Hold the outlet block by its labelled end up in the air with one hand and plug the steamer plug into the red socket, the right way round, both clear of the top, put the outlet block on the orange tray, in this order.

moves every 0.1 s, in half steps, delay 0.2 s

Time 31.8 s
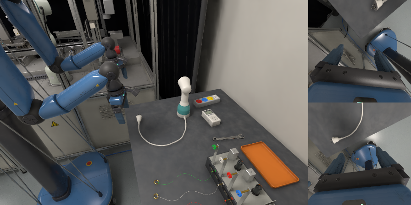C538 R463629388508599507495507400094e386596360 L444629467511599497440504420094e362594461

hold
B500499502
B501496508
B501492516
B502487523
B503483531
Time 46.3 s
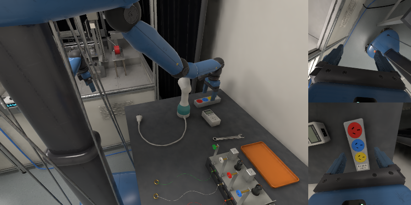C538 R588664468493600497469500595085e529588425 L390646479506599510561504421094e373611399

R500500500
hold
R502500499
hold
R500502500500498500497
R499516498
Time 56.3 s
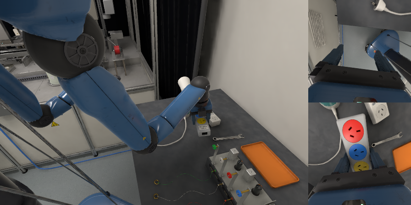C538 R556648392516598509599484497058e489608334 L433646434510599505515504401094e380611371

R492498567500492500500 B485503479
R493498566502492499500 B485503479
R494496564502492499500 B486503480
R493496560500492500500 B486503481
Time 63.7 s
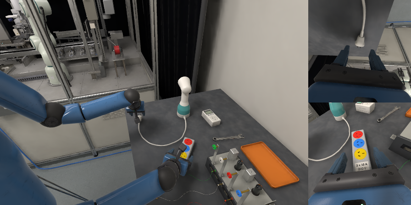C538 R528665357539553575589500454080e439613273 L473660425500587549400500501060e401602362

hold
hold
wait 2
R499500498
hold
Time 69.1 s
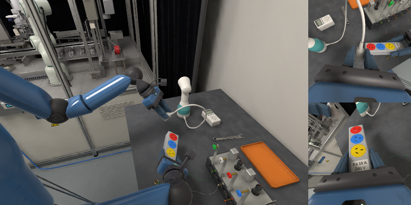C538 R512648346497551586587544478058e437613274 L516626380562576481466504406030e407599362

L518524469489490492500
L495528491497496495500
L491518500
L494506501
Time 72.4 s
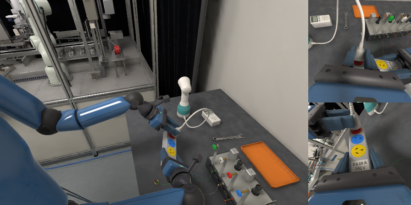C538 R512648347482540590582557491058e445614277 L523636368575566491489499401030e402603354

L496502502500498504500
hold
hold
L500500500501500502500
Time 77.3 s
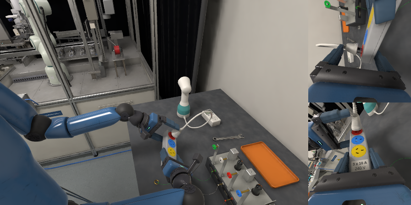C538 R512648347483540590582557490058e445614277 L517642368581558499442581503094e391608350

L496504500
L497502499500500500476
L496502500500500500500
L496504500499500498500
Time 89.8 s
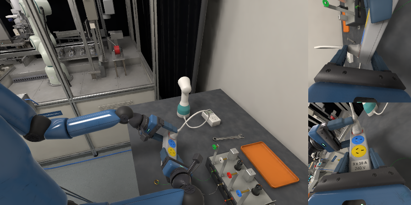C538 R512648347484539590581557490058e445614277 L516644368583556499444583502071e390609350

hold
hold
hold
hold
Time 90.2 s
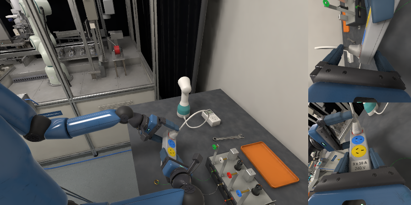C538 R512648347483540590582557490058e445614277 L517644368583556499444583502094e390609350

L488492499
L472480498
L455470500
R500496500 L445462503
R505484504496500497500 L452466507
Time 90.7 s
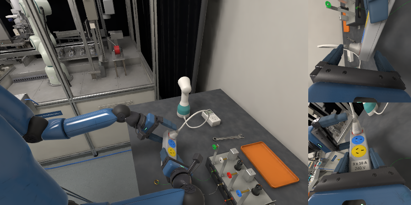C538 R512648347483540590582557490058e445614277 L513641368583556499444583502094e387609350

R514466511492500493500 L467476510
R526440516486500487500 L484488508
R533420521485502483500
R532410522486506482500
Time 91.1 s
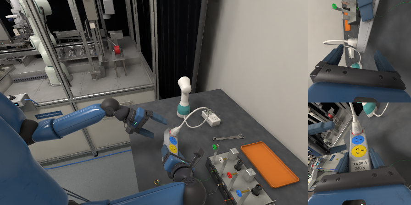C538 R515643348485545588584553487058e446614277 L503635370583556499444583502094e379612349

R526408520489508483500
R516422514493508486500
R509444509497508490500
R505470504
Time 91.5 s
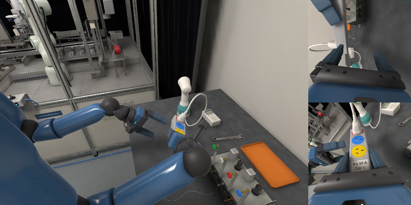C538 R521623353495556583589540478058e451613279 L503635370583556499444583502094e379612349

R503490501501500497500 L500498500
hold
R500498500
hold
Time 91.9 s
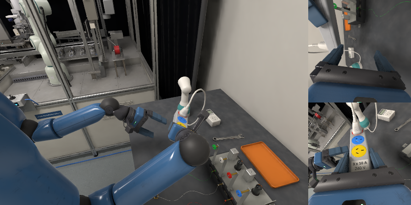C538 R522618353499558582590537475058e453613279 L503635370583556499444583502094e379612349

B501495504
B503486512
B505474522
B507464530
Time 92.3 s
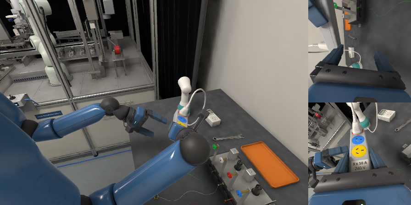C538 R522618354499558582590536476058e453613279 L503634371583556500444583501094e379612348

R509502495503500501500 B508456537
B510450543
B511446547
L498500501 B512445547
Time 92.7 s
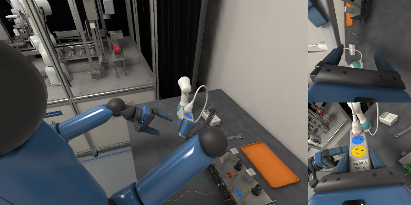C538 R532618359491558581592537485058e468613278 L511635374582556508444583496094e388612340

B512448546
B511452542
B508458536
B506467529
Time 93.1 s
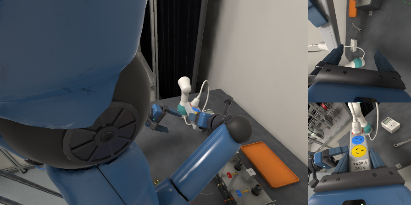C538 R544618369479557579593537498058e492613279 L521635380580556520445583488094e404612329

B504477521
B502488510
hold
hold
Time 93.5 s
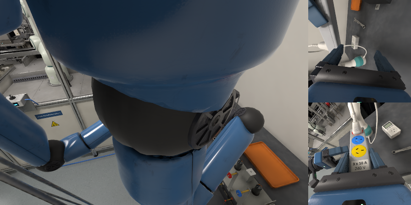C538 R550619374472557577593537506058e507613282 L527635384578557526446583483094e414612323

hold
hold
hold
hold
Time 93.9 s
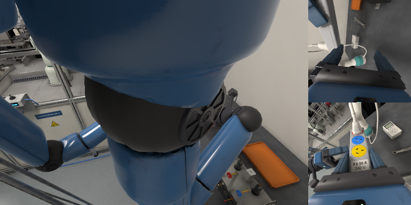C538 R548618375473558577593536506058e507613282 L525634384579556526447583483094e415612323

hold
hold
R500498500
R520504494501498497500
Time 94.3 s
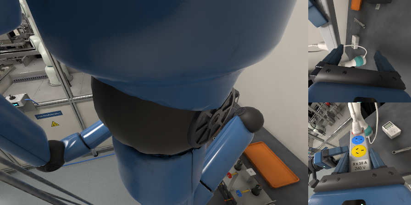C538 R549618374473557577593537506058e508613282 L526635384578556526446583483094e415612323

R546510488500494496500
R573514481498490492500
R594518472495488491500
R602514461498488492500
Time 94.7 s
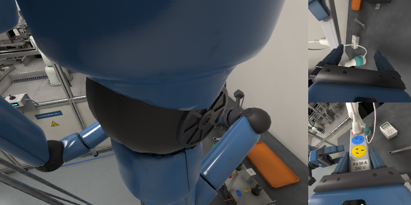C538 R556620373471559576594534509058e510613283 L526634384579556526446583483094e415612323

R602510453500488491500
R601508448499488489500
R601510448501490488500
R602520454503496487500
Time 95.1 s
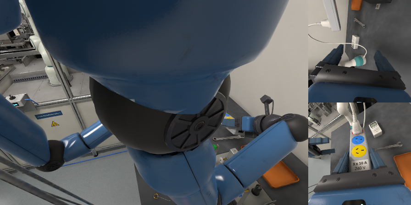C538 R581624362468563571594527519058e529609289 L526635384578556526446583483094e415612323

R604534462499500485500
R603550472494504480500
R598564481493506477500
R590574483491506473500
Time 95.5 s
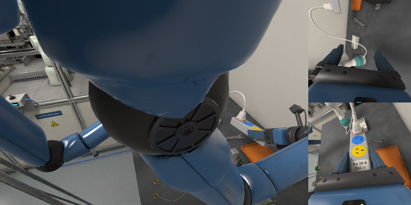C538 R601630354472566570596519521058e541604290 L526635384578556526446583483094e415612323

R582580480488506472500
R561580482489504479500
R538574487493502486500
R517560494496502493500
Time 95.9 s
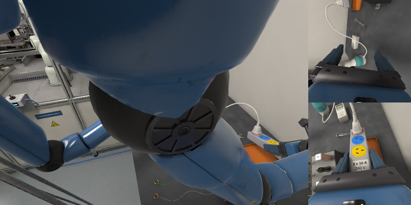C538 R621647350487575565599502517058e550599290 L526635384578556526446583483094e415612323

R503546496
R498534496
R499528494
R501528488
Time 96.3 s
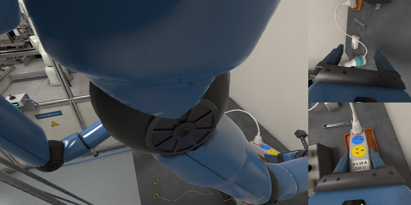C538 R624661348491577563599498516058e554596291 L526635384578556526446583483094e415612323

R501534484
R502534486
R503532489
R501530493
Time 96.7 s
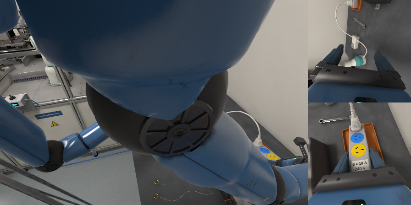C538 R624666345491576564599498516058e556595290 L526634384579556526446583483094e415612323

R499528494
R499522494
R500516496496500497500
R501510497
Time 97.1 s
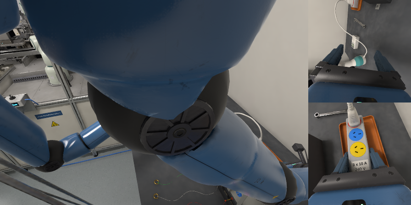C538 R625672344491576564599499516058e560592290 L526635384579556526446583483094e415612323

hold
hold
R500504500
R501508502496500500513
hold
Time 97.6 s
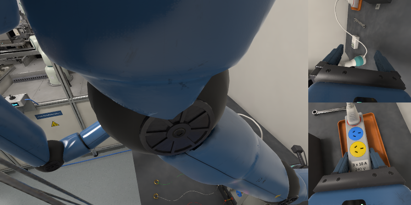C538 R625673343491576564599498516058e561591290 L526635384578556526446583483094e415612323

hold
hold
R500496500
R500478500
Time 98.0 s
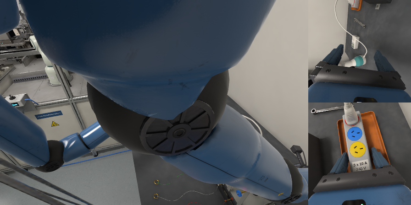C538 R625674343491577563599499516071e562590291 L526635384578556526446583483094e415612323

R499456498
R500432491
R502414481
R505410470
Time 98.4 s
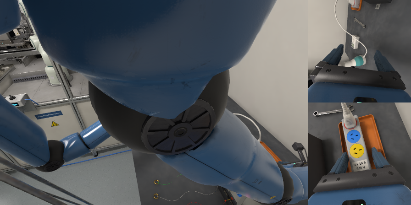C538 R625669343491578562599498516071e558594290 L526635384578556526446583483094e415612323

R505418461
R503438467
R503458476
R503478487
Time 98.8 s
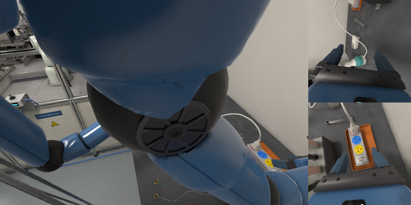C538 R625651337492578562599498516071e552598286 L526635384579556526446583483094e415612323

hold
hold
hold
hold
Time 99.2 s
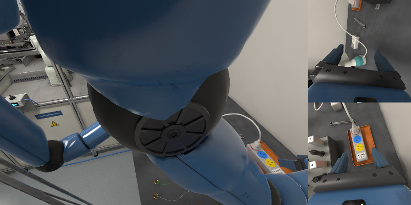C538 R626645334491578562599498516071e552598285 L526635384578556526446583483094e415612323

hold
hold
hold
hold
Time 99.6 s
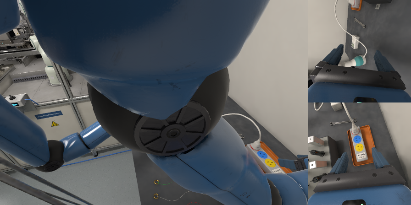C538 R626645334491578562599498516071e552598285 L526635384578556526446583483094e415612323

hold
hold
hold
hold
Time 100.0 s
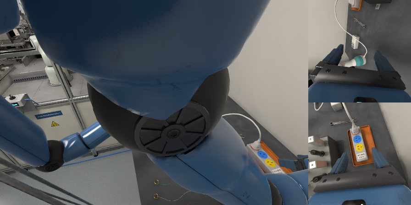C538 R626645334491578562599498516071e552598285 L526635384578556526446583483094e415612323

done
